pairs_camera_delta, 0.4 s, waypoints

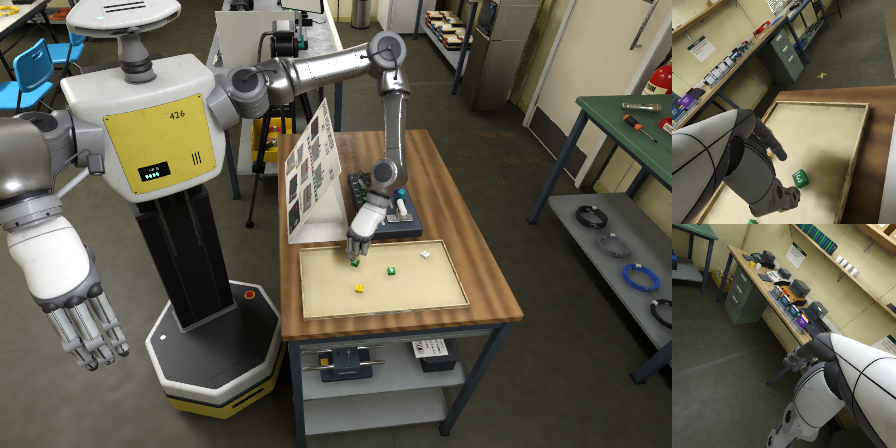R -314 124 548, -3 72 69, 57 58 -58, 104, tips 9 -10 133, 25 112 135, 7 113 135, -11 113 131. L 59 74 1143, -4 72 69, 50 -59 64, 24, tips 14 -23 134, 16 -79 135, 7 -47 80, -11 -43 71. Base. Camera 899, 3 -72 -69

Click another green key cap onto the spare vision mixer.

R: position x=+0 y=+0 z=+0 rotation rx=+0.0 ry=+0.1 rz=-0.1 | L: position x=-4 y=+13 z=+11 rotation rx=-0.3 ry=+0.1 rz=-0.1 grip=-1 thumb thumb_x=+0 thumb_y=+1 thumb_z=+0 index index_x=+0 index_y=+1 index_z=-1 middle middle_x=-1 middle_y=-1 middle_z=-1 ring ring_x=+0 ring_y=+0 ring_z=+0 | base forward=+0 left=+0 turn_left=-0.1
